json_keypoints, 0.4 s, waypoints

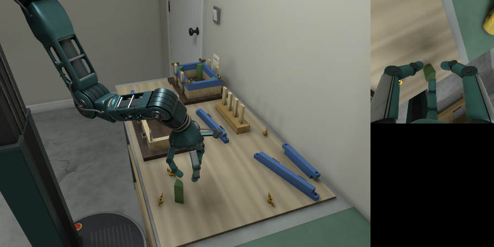R 406 -318 132, 2 -28 -96, -83 -54 14, 44, tips 0 -30 153, 26 15 153, -26 15 152. Base. Camera 216 -878 709, 25 79 -56, 95 -31 -2
{"arm": {"points": [403.2, -284.7, 247.1, 431.9, -300.9, 127.5, 379.1, -335.1, 136.3], "thumb": [0.0, -30.4, 152.8], "index": [25.7, 14.8, 152.7], "middle": [-26.1, 15.1, 152.4]}, "base": [0.0, 0.0, 0.000]}

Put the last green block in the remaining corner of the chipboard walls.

{"arm": {"points": [370.3, -310.1, 235.2, 401.7, -303.5, 115.3, 339.7, -317.1, 115.1], "thumb": [0.0, -30.4, 152.7], "index": [26.3, 14.9, 153.0], "middle": [-25.3, 14.6, 153.2]}}
